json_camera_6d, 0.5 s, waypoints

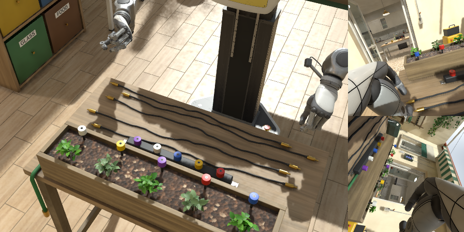R -234 -233 1430, -62 68 -40, 71 27 -65, 11, tips 17 31 122, 18 70 124, 7 47 80, -11 43 71. L 401 34 1281, -38 75 54, 19 -51 84, 12, tips 16 -31 122, 18 -71 123, 7 -47 81, -11 -43 72. Base. Camera 1097, 1 -69 -72
{"right": {"position": [-0.234, -0.233, 1.430], "rotation": [0.331, 0.686, 0.648, 0.712, 0.269, -0.648], "gripper": 0.011, "thumb": [0.017, 0.031, 0.122], "index": [0.018, 0.070, 0.124], "middle": [0.007, 0.047, 0.080], "ring": [-0.011, 0.043, 0.071]}, "left": {"position": [0.401, 0.034, 1.281], "rotation": [-0.904, -0.423, -0.053, 0.191, -0.513, 0.837], "gripper": 0.012, "thumb": [0.016, -0.031, 0.122], "index": [0.018, -0.071, 0.123], "middle": [0.007, -0.047, 0.081], "ring": [-0.011, -0.043, 0.072]}, "base": [0.000, 0.000, 0.000]}

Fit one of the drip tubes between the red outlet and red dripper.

{"right": {"position": [-0.241, -0.205, 1.475], "rotation": [0.784, 0.472, 0.403, 0.314, 0.259, -0.913], "gripper": 0.011, "thumb": [0.016, 0.031, 0.122], "index": [0.018, 0.071, 0.124], "middle": [0.007, 0.047, 0.081], "ring": [-0.011, 0.043, 0.072]}, "left": {"position": [0.402, 0.042, 1.317], "rotation": [-0.928, -0.360, 0.092, 0.289, -0.547, 0.786], "gripper": 0.012, "thumb": [0.017, -0.031, 0.122], "index": [0.018, -0.071, 0.123], "middle": [0.006, -0.047, 0.080], "ring": [-0.011, -0.043, 0.071]}, "base": [0.000, 0.000, 0.000]}
